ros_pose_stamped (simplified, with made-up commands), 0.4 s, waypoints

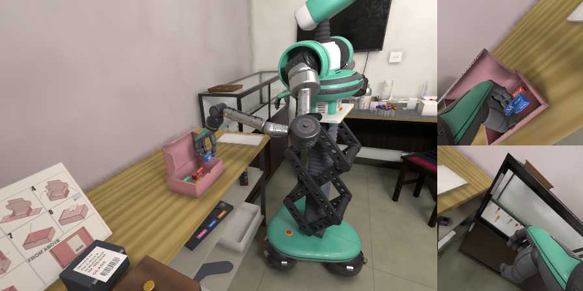R 353 -313 114, 10 1 -100, 99 13 10, 40, tips 15 19 124, 21 74 125, 4 74 125, -13 74 122, -27 77 109. L 316 503 127, -16 6 -99, -98 -12 15, 19, tips 15 -29 124, 21 -63 125, 4 -63 125, -13 -61 122, -27 -61 110. Base. Camera -314 1124 563, 61 -67 -41, -76 -64 -10
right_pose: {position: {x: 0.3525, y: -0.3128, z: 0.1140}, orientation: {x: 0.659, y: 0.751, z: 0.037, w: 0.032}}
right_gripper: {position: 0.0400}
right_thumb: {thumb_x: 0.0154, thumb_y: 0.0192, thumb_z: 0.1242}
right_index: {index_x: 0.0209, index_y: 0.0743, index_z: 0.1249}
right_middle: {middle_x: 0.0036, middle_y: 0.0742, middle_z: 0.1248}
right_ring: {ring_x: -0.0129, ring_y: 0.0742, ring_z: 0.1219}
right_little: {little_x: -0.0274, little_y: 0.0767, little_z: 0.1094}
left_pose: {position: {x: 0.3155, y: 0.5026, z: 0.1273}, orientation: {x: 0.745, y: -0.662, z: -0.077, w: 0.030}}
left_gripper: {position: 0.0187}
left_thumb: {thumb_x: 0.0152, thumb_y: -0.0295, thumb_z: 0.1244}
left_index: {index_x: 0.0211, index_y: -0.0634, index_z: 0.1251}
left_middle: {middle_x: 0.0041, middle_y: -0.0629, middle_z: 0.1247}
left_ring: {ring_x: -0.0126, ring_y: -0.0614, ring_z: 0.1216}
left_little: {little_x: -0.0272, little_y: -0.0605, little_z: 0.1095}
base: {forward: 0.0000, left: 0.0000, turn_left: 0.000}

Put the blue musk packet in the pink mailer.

right_pose: {position: {x: 0.3524, y: -0.3130, z: 0.1138}, orientation: {x: 0.659, y: 0.751, z: 0.037, w: 0.032}}
right_gripper: {position: 0.0406}
right_thumb: {thumb_x: 0.0152, thumb_y: 0.0190, thumb_z: 0.1242}
right_index: {index_x: 0.0208, index_y: 0.0745, index_z: 0.1249}
right_little: {little_x: -0.0275, little_y: 0.0769, little_z: 0.1094}
left_pose: {position: {x: 0.3415, y: 0.5081, z: 0.0614}, orientation: {x: 0.753, y: -0.653, z: -0.080, w: 0.030}}
left_gripper: {position: 0.0037}
left_thumb: {thumb_x: 0.0149, thumb_y: -0.0401, thumb_z: 0.1209}
left_index: {index_x: 0.0208, index_y: -0.0578, index_z: 0.1236}
left_middle: {middle_x: 0.0042, middle_y: -0.0604, middle_z: 0.1238}
left_ring: {ring_x: -0.0123, ring_y: -0.0589, ring_z: 0.1208}
base: {forward: 0.0003, left: -0.0006, turn_left: 0.000}
